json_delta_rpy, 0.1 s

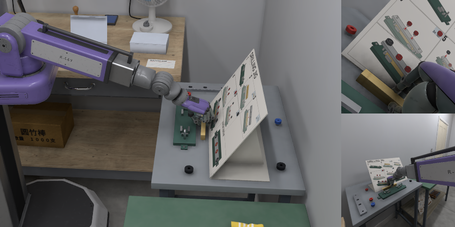R 708 -135 861, 20 -2 -98, 97 -11 21, 11, tips 16 35 120, 24 62 123, 6 62 122, -8 29 71, -17 31 62. Base. Camera 510 -1499 1844, 5 82 -57, 100 -5 1

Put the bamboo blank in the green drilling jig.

{"arm": {"grip": 0.00, "thumb": {"thumb_x": -1.0, "thumb_y": 1.2, "thumb_z": 0.0}, "ring": {"ring_x": 0.1, "ring_y": -0.4, "ring_z": -1.2}, "little": {"little_x": 0.2, "little_y": 0.0, "little_z": -1.9}}}
